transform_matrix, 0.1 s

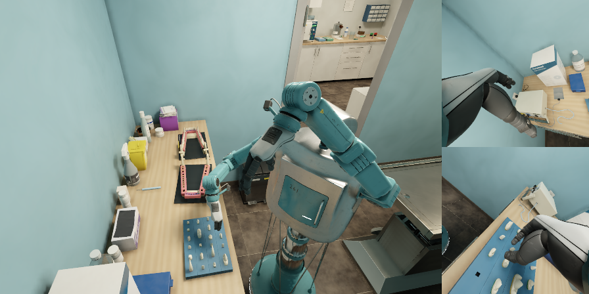R 368 -273 118, -1 0 -100, 62 78 -1, 10, tips 16 29 125, 15 65 126, 7 44 74. L 485 -5 693, 8 0 -100, -100 0 -8, 96, tips 15 12 123, 21 -106 124, 4 -106 125. Base. Camera 873 234 1108, -59 -56 -58, -69 73 -1
right matrix: -0.782 0.623 -0.012 0.368 0.623 0.782 -0.005 -0.273 0.006 -0.011 -1.000 0.118; gripper: 0.010; thumb: 0.016 0.029 0.125; index: 0.015 0.065 0.126; middle: 0.007 0.044 0.074
left matrix: 0.002 -0.997 0.076 0.485 -1.000 -0.002 -0.002 -0.005 0.002 -0.076 -0.997 0.693; gripper: 0.096; thumb: 0.015 0.012 0.123; index: 0.021 -0.106 0.124; middle: 0.004 -0.106 0.125
base: 0.000 0.000 0.000

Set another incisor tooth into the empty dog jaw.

right matrix: -0.795 0.606 0.000 0.387 0.606 0.795 -0.003 -0.231 -0.001 -0.003 -1.000 0.105; middle: 0.007 0.043 0.074
left matrix: 0.001 -0.997 0.076 0.485 -1.000 -0.002 -0.002 -0.005 0.003 -0.076 -0.997 0.693
